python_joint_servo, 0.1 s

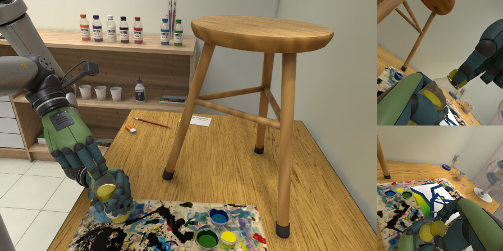R joints 80 9 -106 106 37 -101 142, 488 36 177, 22 14 -97, 80 -59 10, 22, tips 9 28 123, 24 65 125, 7 67 125, -10 41 57, -22 41 52. L joints 8 21 -48 85 61 31 36, 525 12 108, 52 -85 -3, -82 -49 -30, 4, tips 16 -31 122, 20 -56 124, 5 -44 121, -12 -51 120, -28 -64 109. Camera 810 -314 526, -29 83 -48, 93 35 4
right.servo_j([1.392, 0.154, -1.847, 1.854, 0.649, -1.755, 2.476])
right.gripper.move(0.022)
right.move_thumb(0.009, 0.028, 0.123)
right.move_index(0.024, 0.065, 0.125)
right.move_middle(0.007, 0.067, 0.125)
right.move_ring(-0.010, 0.041, 0.057)
right.move_little(-0.022, 0.041, 0.052)
left.servo_j([0.135, 0.371, -0.840, 1.477, 1.060, 0.546, 0.628])
left.gripper.move(0.004)
left.move_thumb(0.016, -0.031, 0.122)
left.move_index(0.020, -0.056, 0.124)
left.move_middle(0.005, -0.044, 0.121)
left.move_ring(-0.012, -0.051, 0.120)
left.move_little(-0.028, -0.064, 0.109)

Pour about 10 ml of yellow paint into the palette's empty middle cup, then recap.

right.servo_j([1.368, 0.137, -1.810, 1.819, 0.691, -1.805, 2.535])
right.gripper.move(0.007)
right.move_thumb(0.021, 0.065, 0.107)
right.move_index(0.021, 0.047, 0.118)
right.move_middle(0.005, 0.046, 0.116)
right.move_ring(-0.011, 0.042, 0.056)
right.move_little(-0.021, 0.042, 0.051)
left.servo_j([0.134, 0.370, -0.836, 1.479, 1.063, 0.543, 0.625])
left.gripper.move(0.000)
left.move_thumb(0.021, -0.060, 0.111)
left.move_index(0.020, -0.040, 0.118)
left.move_middle(0.005, -0.043, 0.121)
left.move_ring(-0.012, -0.050, 0.120)
left.move_little(-0.028, -0.062, 0.109)
